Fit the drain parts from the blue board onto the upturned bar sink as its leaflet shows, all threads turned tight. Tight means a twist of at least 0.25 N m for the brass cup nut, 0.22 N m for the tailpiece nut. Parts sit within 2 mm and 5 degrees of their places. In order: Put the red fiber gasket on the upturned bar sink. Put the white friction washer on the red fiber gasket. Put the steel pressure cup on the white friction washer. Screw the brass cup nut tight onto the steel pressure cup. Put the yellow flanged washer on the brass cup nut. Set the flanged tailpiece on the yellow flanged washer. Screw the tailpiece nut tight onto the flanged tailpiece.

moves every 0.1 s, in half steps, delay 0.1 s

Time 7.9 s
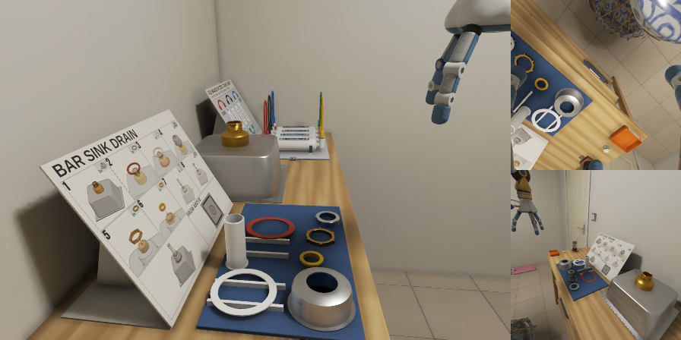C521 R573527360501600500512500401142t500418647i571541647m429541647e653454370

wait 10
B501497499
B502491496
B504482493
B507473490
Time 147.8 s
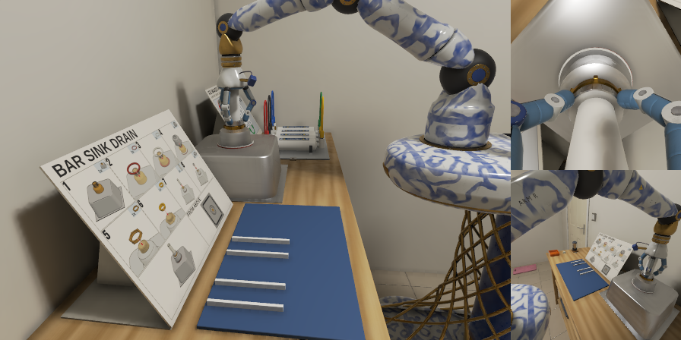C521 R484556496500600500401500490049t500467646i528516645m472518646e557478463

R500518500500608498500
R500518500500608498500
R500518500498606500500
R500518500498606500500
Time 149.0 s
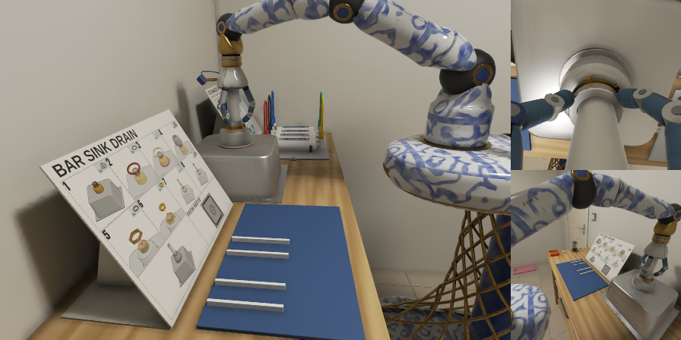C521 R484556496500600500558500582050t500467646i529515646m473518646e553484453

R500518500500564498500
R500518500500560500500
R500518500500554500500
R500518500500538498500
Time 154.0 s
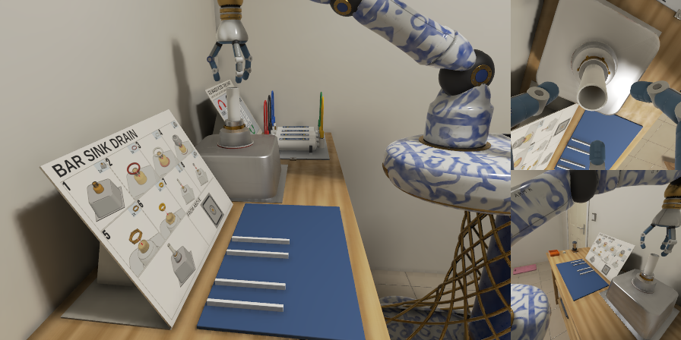C521 R487523495499600501598501478082t500450646i542523646m459526647e555480456

R581458488500500498500
R585472487
R580484490m499500500
R564494491i500501500
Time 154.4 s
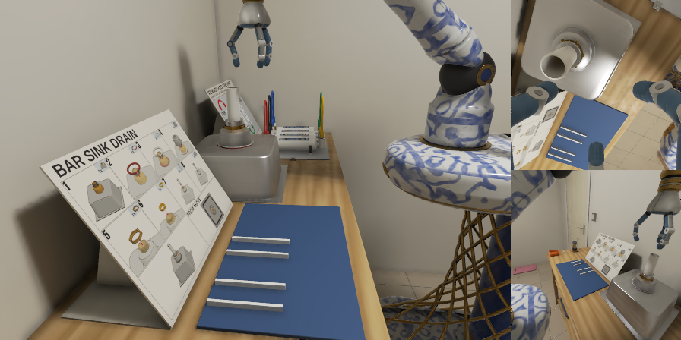C521 R503515493499600500598501478084t500450647i543524646m457525646e566467445

R546500493
R524500497
hold
hold
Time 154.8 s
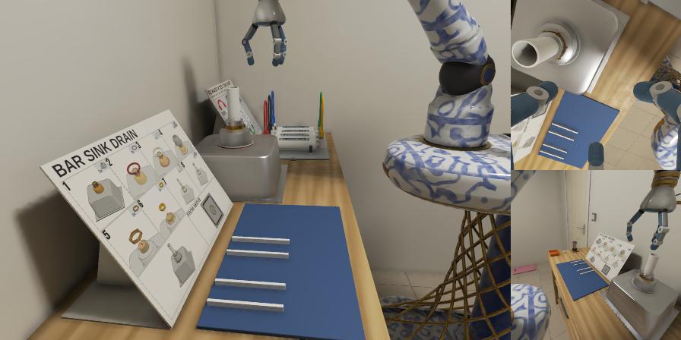C521 R512515492499600500598501478085t500450647i543525646m457525646e574460440

hold
hold
hold
hold
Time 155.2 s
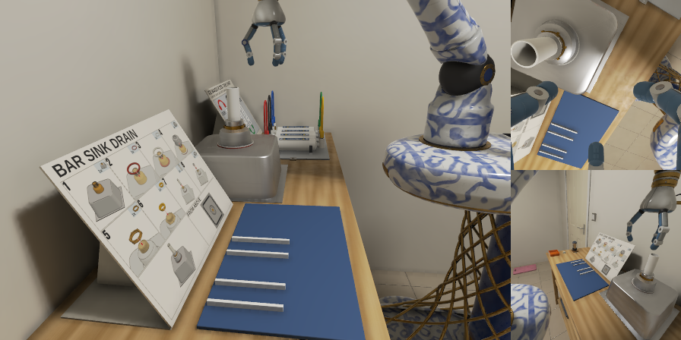C521 R512515492500600500598500478085t500450647i543525646m457525646e574460440

hold
hold
hold
hold
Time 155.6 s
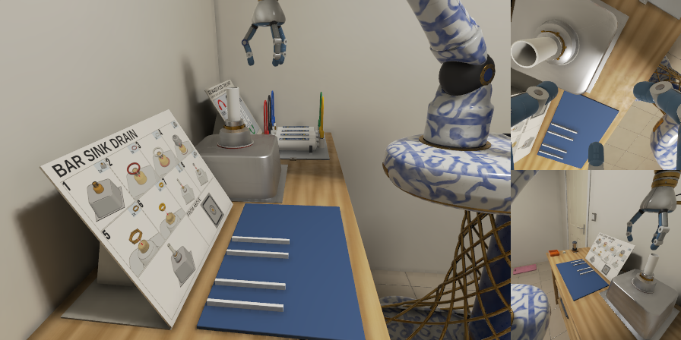C521 R512515492500600500598500478085t500450647i543525646m457525646e574461440

done
